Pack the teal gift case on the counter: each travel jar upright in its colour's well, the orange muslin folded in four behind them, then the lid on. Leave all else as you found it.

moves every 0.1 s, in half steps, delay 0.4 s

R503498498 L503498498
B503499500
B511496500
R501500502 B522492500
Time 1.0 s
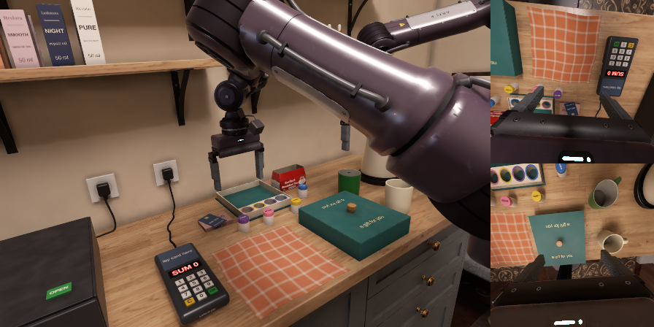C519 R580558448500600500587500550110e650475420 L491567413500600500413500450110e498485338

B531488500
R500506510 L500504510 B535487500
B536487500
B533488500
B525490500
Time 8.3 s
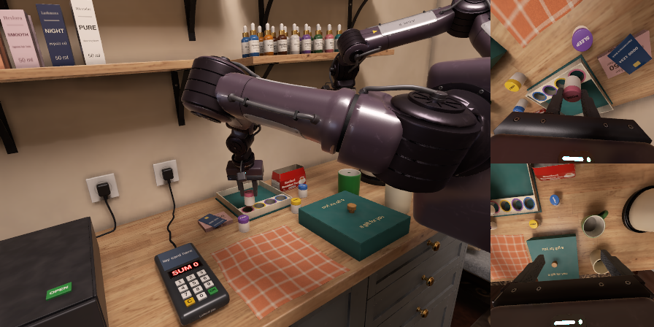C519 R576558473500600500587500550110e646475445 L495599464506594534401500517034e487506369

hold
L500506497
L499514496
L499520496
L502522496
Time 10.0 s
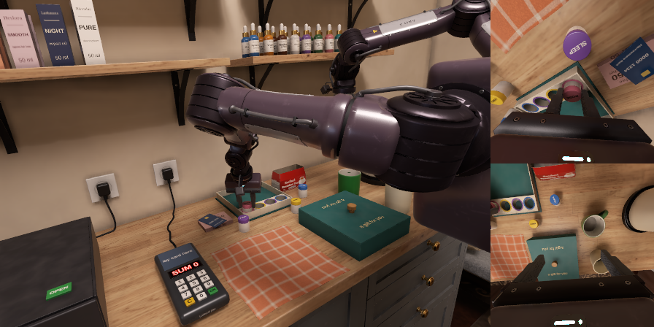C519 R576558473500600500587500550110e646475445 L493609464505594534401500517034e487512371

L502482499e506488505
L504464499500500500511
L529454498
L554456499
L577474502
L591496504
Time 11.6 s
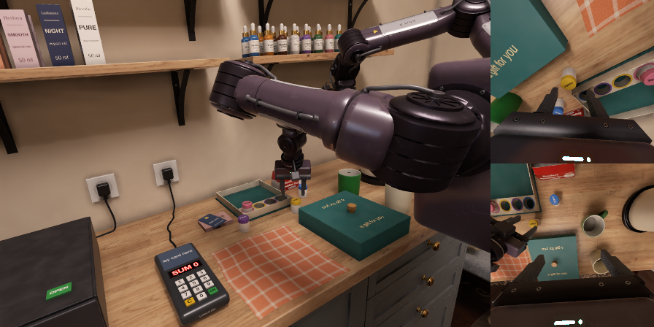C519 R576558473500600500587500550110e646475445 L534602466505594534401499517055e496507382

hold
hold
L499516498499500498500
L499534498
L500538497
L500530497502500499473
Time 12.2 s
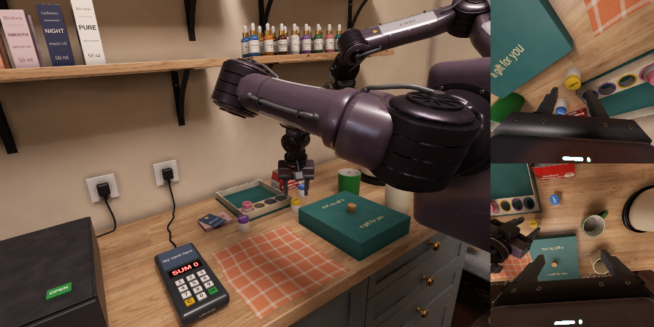C519 R576558473500600500587500550110e646475445 L536602466505594534401500517055e497507383

L500518497
L499506498
hold
hold
hold
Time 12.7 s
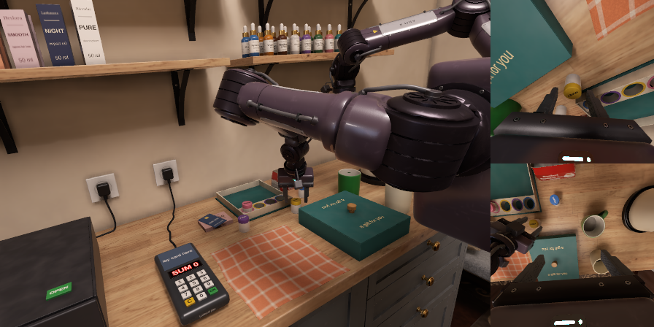C519 R576558473500600500587500550110e646475445 L536609466506594533401501517055e497511384

hold
hold
L500500497500500500493
hold
hold
L500478497
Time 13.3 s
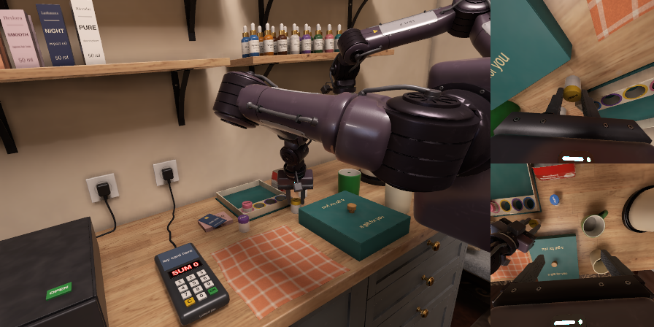C519 R576558473500600500587500550110e646475445 L535610466507594534401501517034e497512384

L496456498e502476496
L474438502501504502500e498464487
L450436503500508503500
L424456505500512500500
L404482510500516500500
L396498511500516500500
L404504510501514502500e495506496
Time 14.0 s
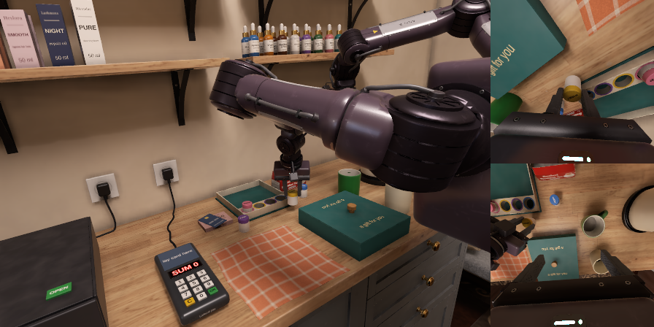C519 R576558473500600500587500550110e646475445 L531601467506594534402500519034e496507382

L435516504501510502500
L470526500
L492520499
hold
hold
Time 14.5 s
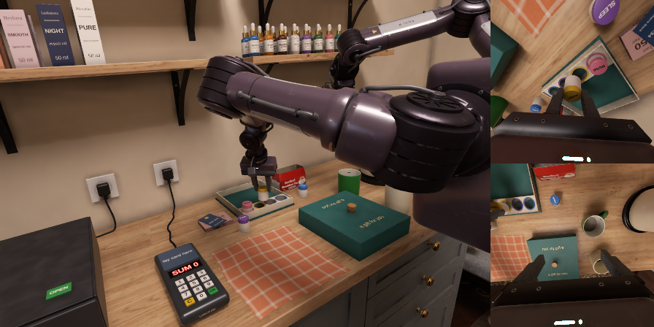C519 R576558473500600500587500550110e646475445 L506598470511594532405500532034e492505376

hold
L504506499
L503514500
L503520500500502500500
L502522499
L500524497
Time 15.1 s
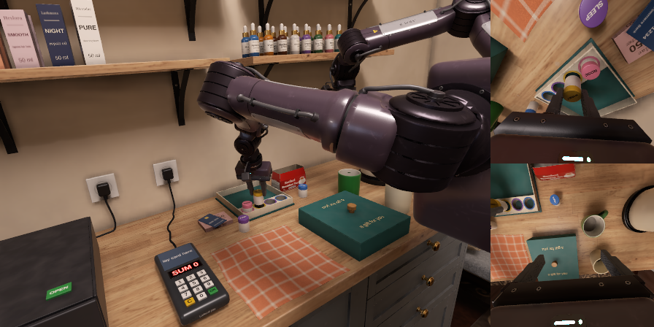C519 R576558473500600500587500550110e646475445 L504602470511594532406500533034e492508377

L500520497
L502512496
hold
hold
L502498499500500500510
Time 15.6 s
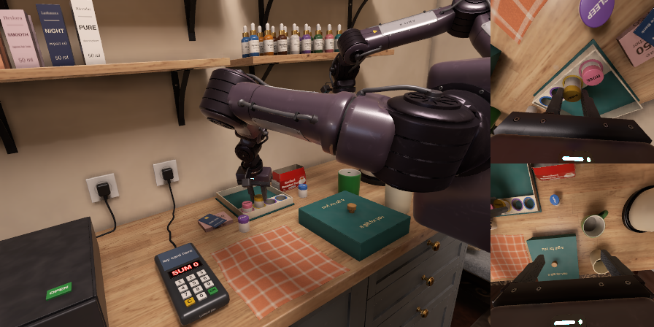C519 R576558473500600500587500550110e646475445 L504607471511594532406500534034e492511378

hold
hold
hold
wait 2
L502496496
L502482496
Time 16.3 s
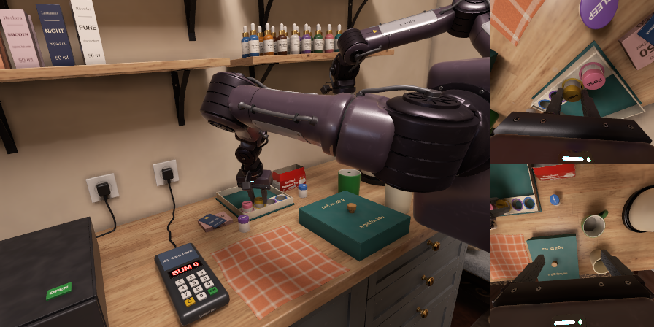C519 R576558473500600500587500550110e646475445 L504609471511594532406500534036e492512379

L498464494500500500511
L491456474e491472479
L481458452
L468476431
L461496416e458508429
L459508413e459518423
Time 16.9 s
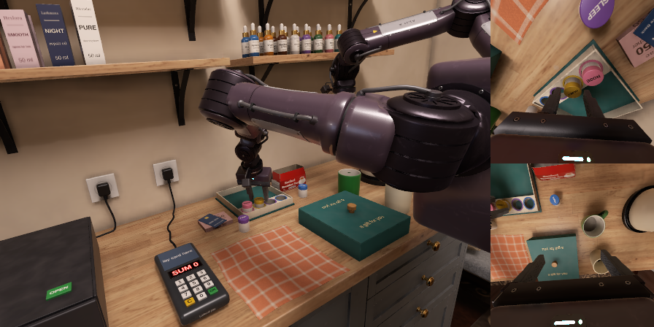C519 R576558473500600500587500550110e646475445 L504605470511594532406500534044e492510377

L462508421e470512430
L473504438
L483502458
L494500479
hold
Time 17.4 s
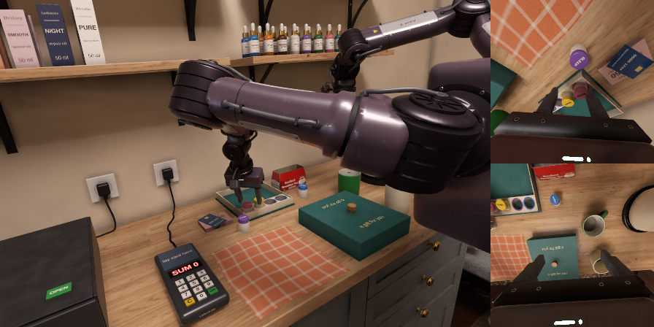C519 R576558473500600500587500550110e646475445 L495601452511594532406500534055e482507359

hold
hold
L502510499
L502520499
L502526499
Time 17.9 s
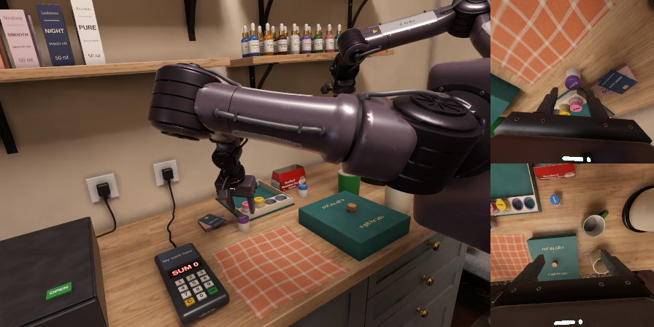C519 R576558473500600500587500550110e646475445 L490602442511594532406500534055e479508349

L502528499
L502526499
L502518499502498499473
L503510498
L502504499500500500500
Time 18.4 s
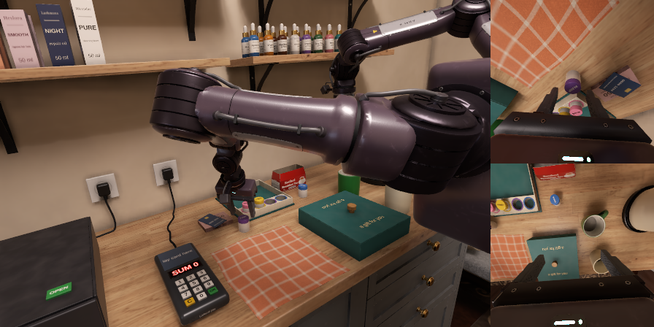C519 R576558473500600500587500550110e646475445 L490606442511594532406500534055e479510351

hold
hold
hold
hold
L503498498
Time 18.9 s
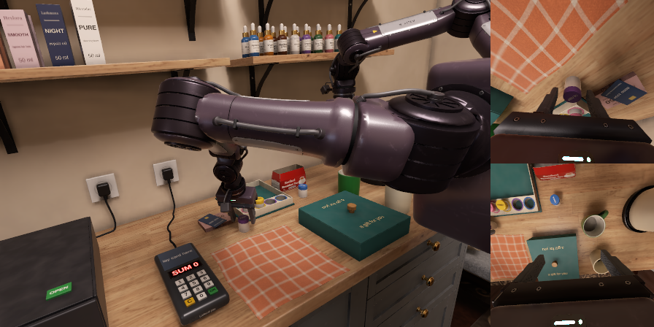C519 R576558473500600500587500550110e646475445 L490611442512594532406500533049e478512351

L503498498500500500493
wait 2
L502480499
L503460500
L509436508
L519422518500500500504
L533428540
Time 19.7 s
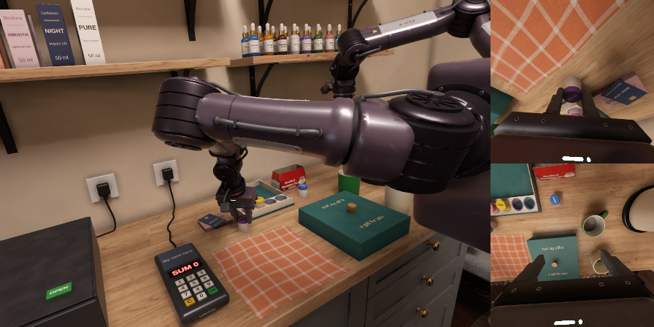C519 R576558473500600500587500550110e646475445 L490611442512594532406501533034e478512352

L546448560
L556472573e533484580
L559490578501500502500e540492585
L558498579e544502585
L557502575
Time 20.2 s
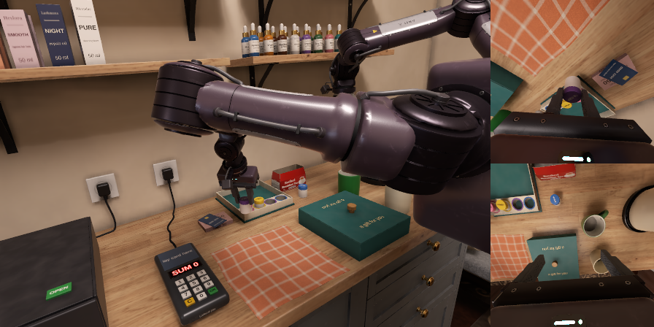C519 R576558472500600500587500550110e646475445 L493595447512594532406501533034e480507353

L551520567
L540540553
L523546530
L509538508
L500522497
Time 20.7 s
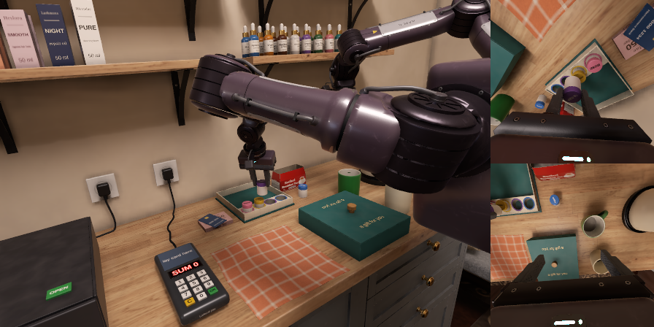C519 R576558473500600500587500550110e646475445 L509592469511594532406500533034e491505374

hold
L499498496500502500500
hold
hold
L500506497
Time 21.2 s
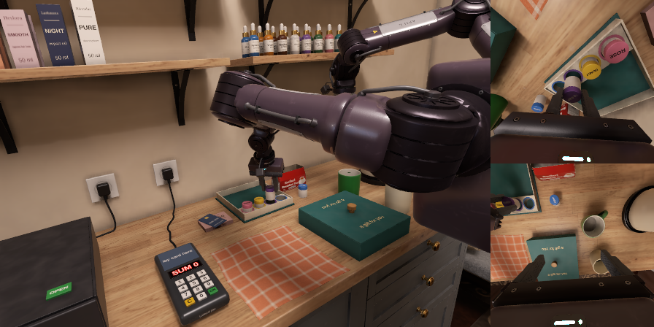C519 R576558473500600500587500550110e646475445 L514602477511594533406500533034e496512383

L500512493
L500520493
L501522494
L500522497
L502520499
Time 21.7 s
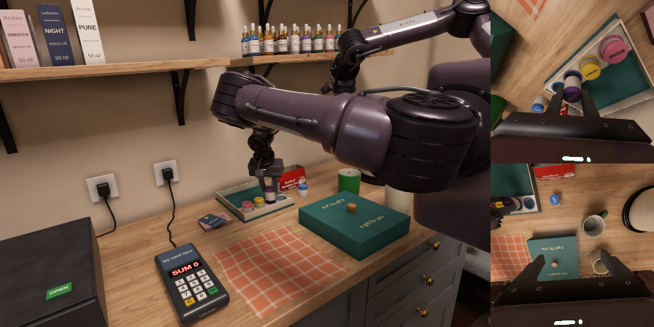C519 R576558473500600500587500550110e646475445 L514602477511594532406500534034e496512383

L502512499
hold
hold
hold
hold
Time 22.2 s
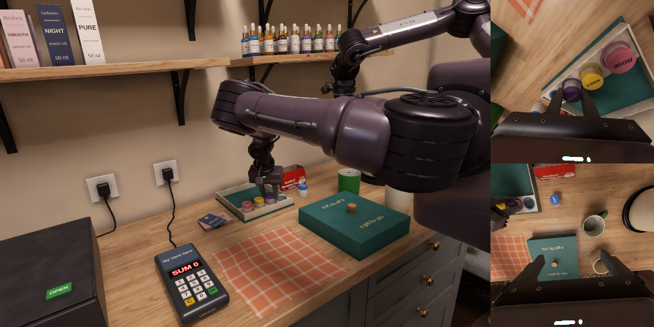C519 R576558473500600500587500550110e646475445 L514609476512594532406500534034e496516383

R495510504501494502460 L500498497500500500510
R486524511504486505460 L500496497e508494507
R475538519506478508460 L502480499
R468550524507472510500 L501462494500500500516
R464556525508468511500e485548534 L493458468497506502500
R462556526510466513460e487554535 L483462438494514505500
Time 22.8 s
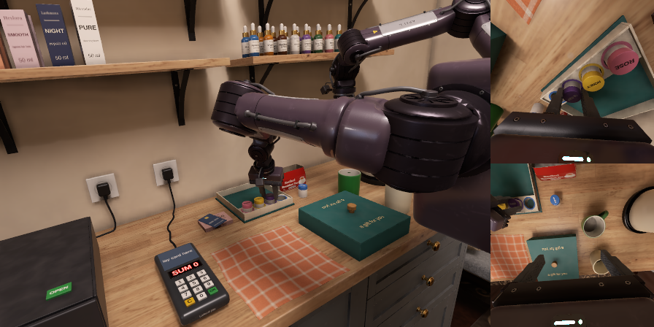C519 R575559473500600500586500551110e646475445 L514609476511594532406500534034e496516384

R463556528508468514468e485544527 L476480415492518506500
R461554527507468512500 L472498403492522506500
R462554526508468511500 L472508401490524507500
R462554526510468513500e481550522 L471510399490524507500
R463556528510468513500 L472508401490522507500
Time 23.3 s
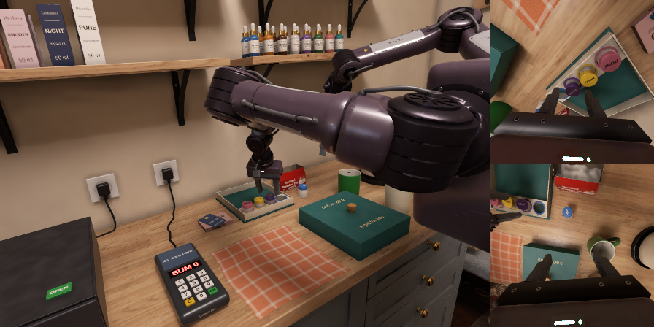C519 R566573481490599505569503572073e643485452 L512601470511595530408499539050e493509378

R465556529510468513500 L472508401490522507500e474506442
R464554525508468511500e477552515 L473508402490524507500e475512441
R465552524508468511500e478556514 L472510401490524507500e477518437
R475540519506476511500 L471508402492522509500e482514436
R484526512505484506500 L471508402490522507500e486512438
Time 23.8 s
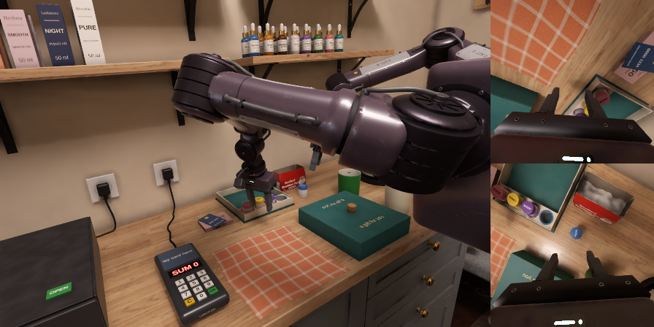C519 R555589489477597507543503590055e639496457 L504602443510598520418497558050e484504361

R494510505502492503500 L472506401490522507500e489518436
R500502500 L472508401490522507500e493524438
L472508403490522507500
L474506409490522507500
L481504429492518506500
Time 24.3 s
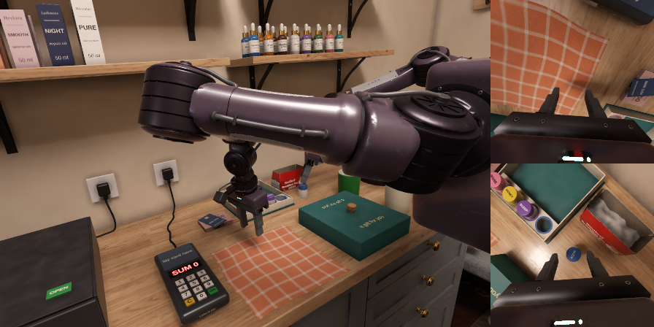C519 R547601495467594506519500598055e634506460 L495605416506599510433497575050e477508341

L488502451494512505500
L493502475
L500500493
hold
hold
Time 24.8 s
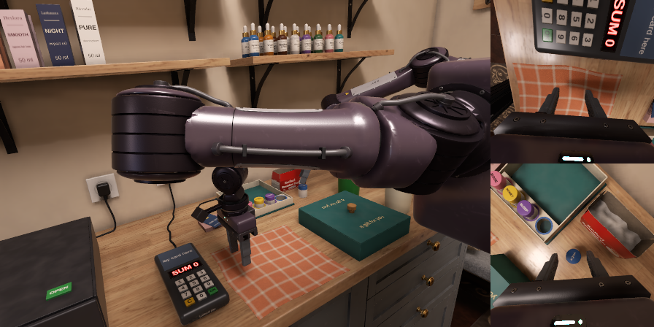C519 R546602495466594506518500598055e634507460 L488607392501600502450499587050e476514322

hold
hold
R505496496
R506496498 L504498499
hold
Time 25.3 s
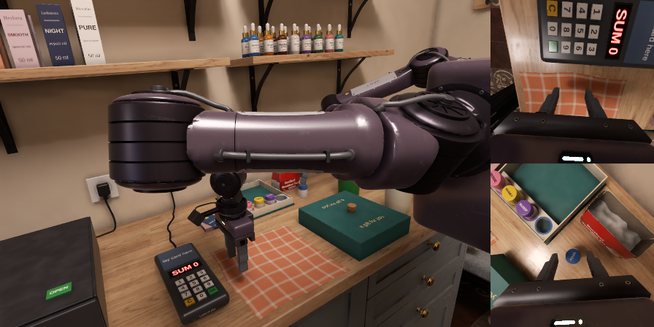C519 R546602495467594506518500598055e634507460 L487607389500600500452500588050e477515320

hold
hold
R502510499
R503520500501498502500
R503528500
R503530500500500500500
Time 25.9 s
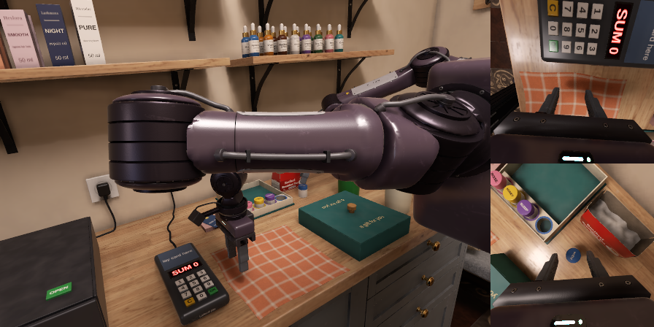C519 R547601495466594506518500598055e634506460 L487607388500600500452500588050e477515320

R503528498
R503518500500500500473
R503510500
R503504498
hold
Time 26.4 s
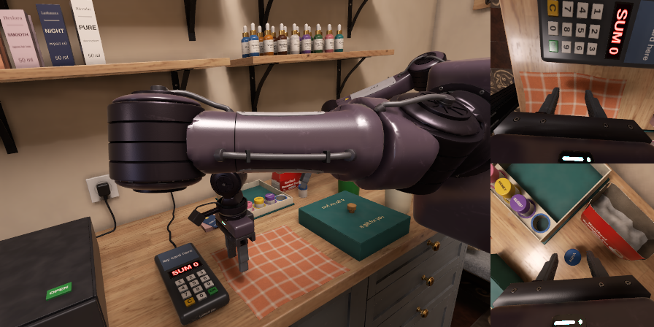C519 R547607495466594506517500599055e633510460 L487607389500600500452500588050e477515320

hold
hold
hold
hold
R504498499500500500493
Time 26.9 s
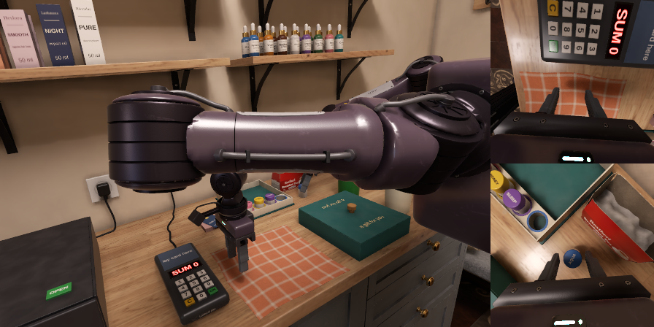C519 R547610495466594506517500599043e632512461 L487607388500600500452500588050e477515320

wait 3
R502482499
R500462497
R487442490
R469436479
R445452464
R429478456
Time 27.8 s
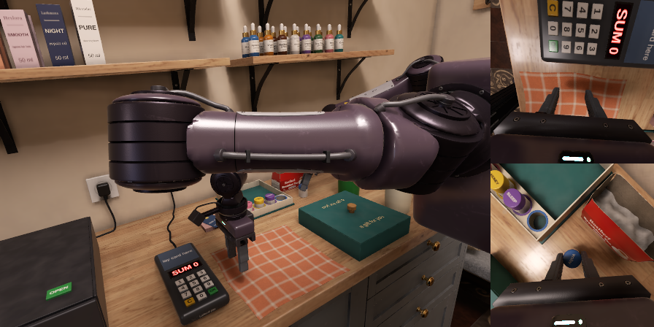C519 R547609495467594506517500599034e633511461 L487607389500600500452500588050e477515320

R424496453
R429506456
R454518470
R482526486500500503500
R499516496
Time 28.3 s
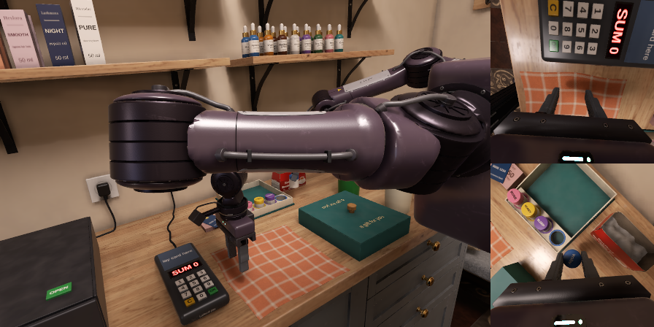C519 R535597489467594506517500599034e625507458 L487607388500600500452500588050e477515320

R504504499
hold
hold
hold
hold
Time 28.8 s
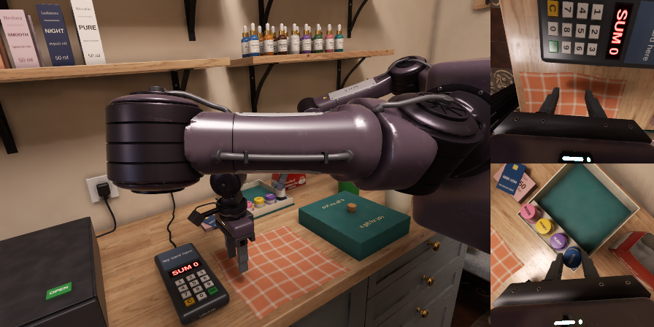C519 R523602482466594506517500599034e616511455 L487607388500600500452500588050e477514320

R504506499
R506514501
R504520499
R503522498
R503522498e486512495
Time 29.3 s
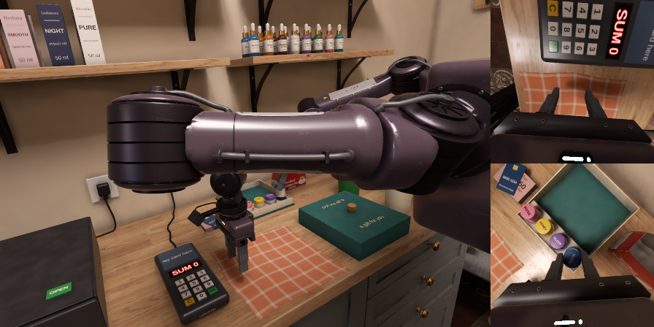C519 R523602482466594506517500599034e616511455 L487607388500600500452500588050e477515320

R503520498
R504512499
hold
hold
hold
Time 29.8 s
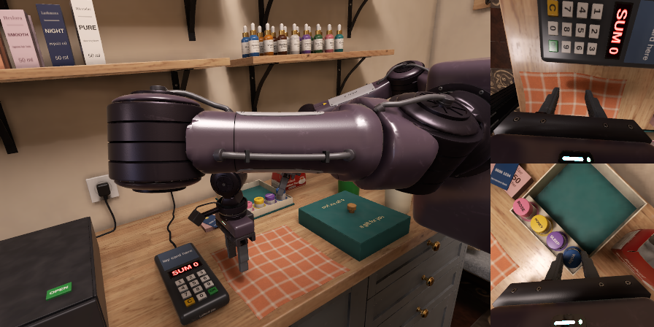C519 R524607482466594506517500599034e615514455 L487607389500600500452500588050e477514320

R503498498500500500510 L504498499
R503496498 L506498501501498502500
R503480498
R504462495500500500516
R507456470502492499500
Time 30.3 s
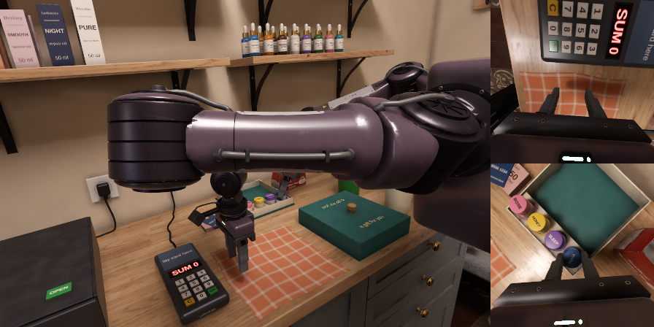C519 R524609482466594506517500599034e615515455 L487607388500600500452500588050e477514320

R511462439502482496500
R514482416501476492500e497474492
R517502404502474489500e489478488
R517512399503472490500e487486490
R515512401501470492500e484490489
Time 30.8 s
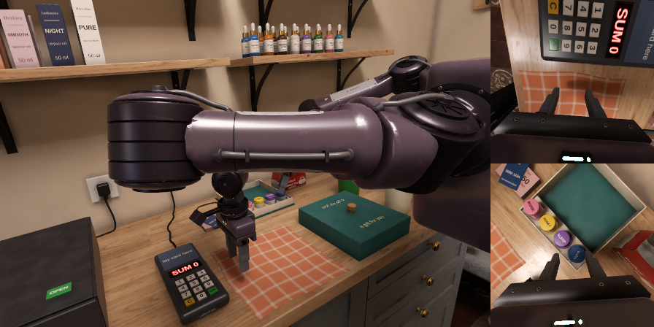C519 R524602478467594505513500599050e616511455 L487607389500600500451500587050e477514320

R517510399501470492500e476492485
R517510399501470492500e471492482
R517510399500470490500
R518510401500472490500
R518512401501472492500
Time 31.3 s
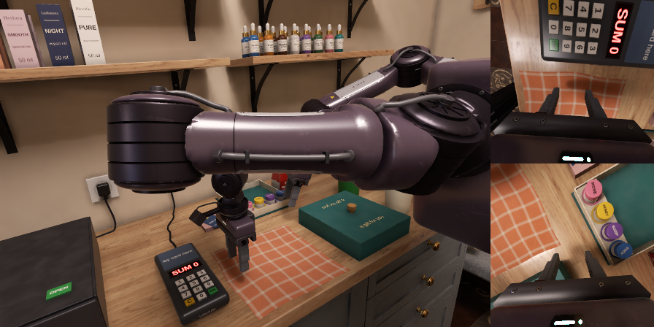C519 R528603451475597499486498599050e615505453 L487607389500600500451500587050e477515320

R517510407501472492500
R513508428502478493500e465498474
R510504450501486494500e473496478
R506502475e486498488
R504498492500498500500
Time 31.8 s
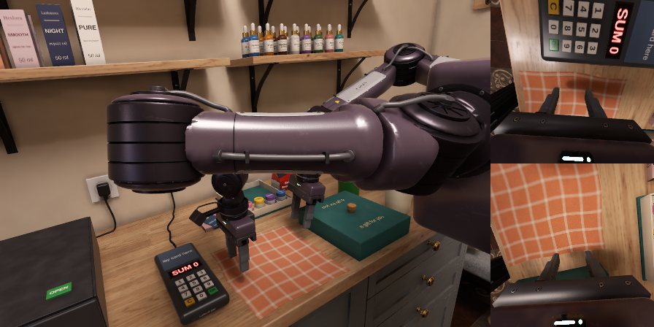C519 R532606424484599494459499591050e608503448 L487607389500600500451500587050e477515320

R503498500
hold
hold
hold
R503510498498500501500 L502510499500498500500
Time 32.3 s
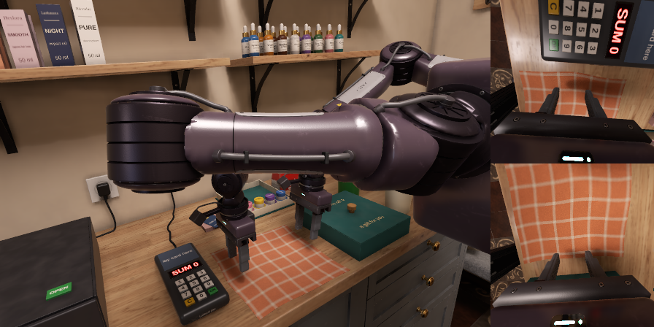C519 R533607415488599494451499587050e603502444 L487607389500600500451500587050e477514320

R504522499 L504522499
R503530500 L504530499
R503534500 L503534500
R504532499 L502532499
R503526498 L503526498
R502518499 L503518498e498514504
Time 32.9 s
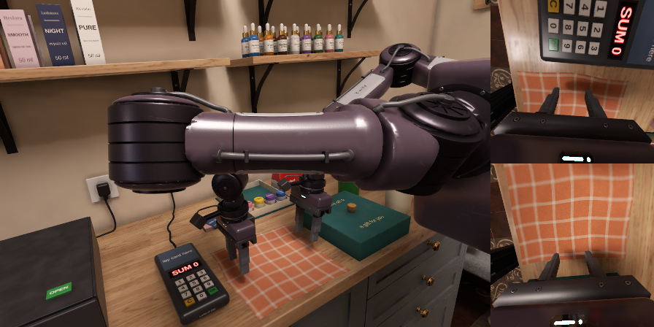C519 R533610415488599493451500587050e602504444 L487610389500600500450500587050e476515321

R504512499 L502512499e498514504
R504506499 L503504500e498508501
hold
hold
hold
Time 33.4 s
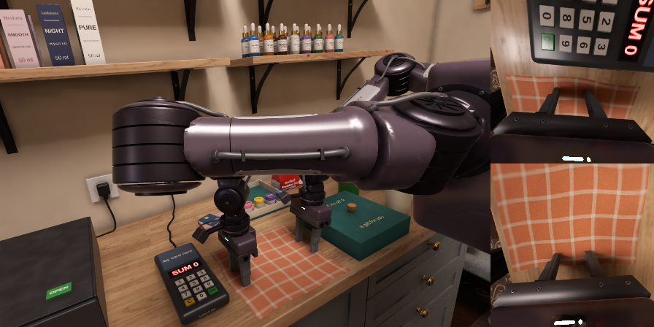C519 R533618415488599493451500587050e600509444 L487618389500600500450500587050e476518323

R503504500500500500490 L503504500502500499490
R504504502500500500490 L503504500502500499490
R506504501502500499490 L503504500500500500490
L503504500500500500490
R503504500500500500490 L502504499500500500490
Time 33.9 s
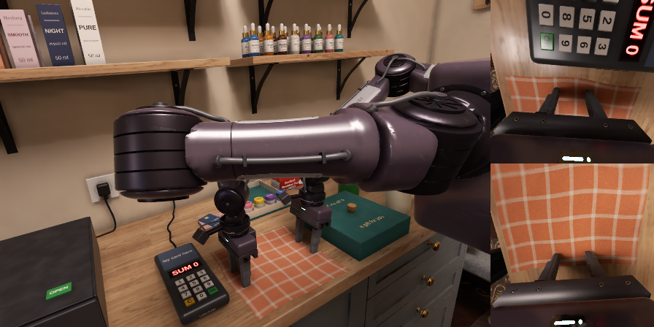C519 R533618415488599493451500587050e600509444 L487618389500600500450500587050e476519323

R503504500500500500490 L502504499500500500490
R503504500500500500490 L502504499500500500490
R503504500500500500490
R503504500500500500490
R503504500500500500490 L502504499500500500490
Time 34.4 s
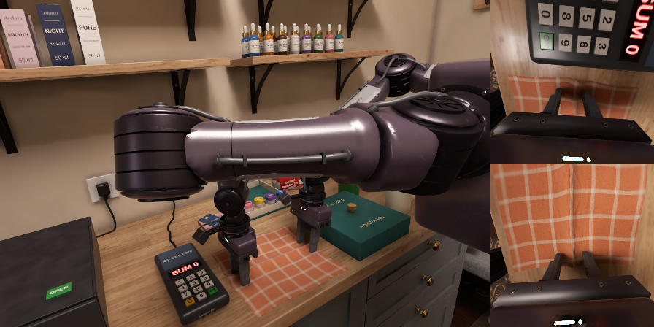C519 R533618415488599493451500587040e600509444 L487618389500600500450500587040e476519323

R504504499500500500490 L502504499500500500490
R504504499500500500490 L502504499500500500490
R504504499500500500492
R503504500500500500495 L502504499500500500490
L502504499500500500490
